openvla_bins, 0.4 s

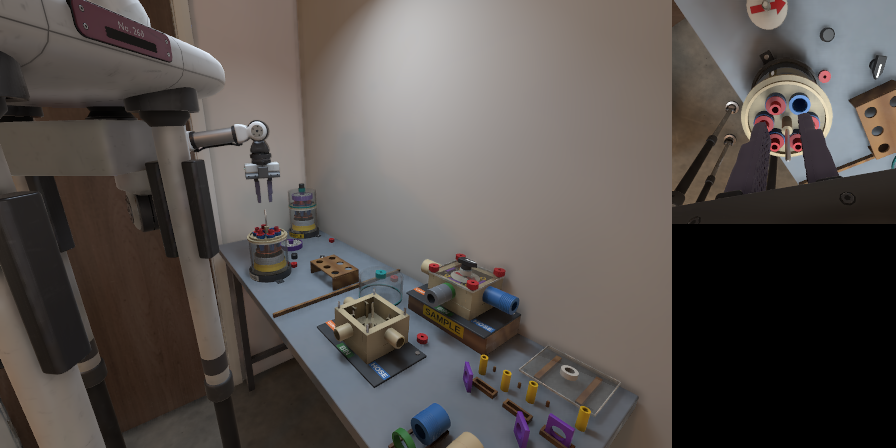R -246 -88 1045, 2 95 30, 95 -11 29, 26. Base. Camera 491, -2 -95 -31

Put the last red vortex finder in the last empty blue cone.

128 149 203 128 128 128 60 128 128 128
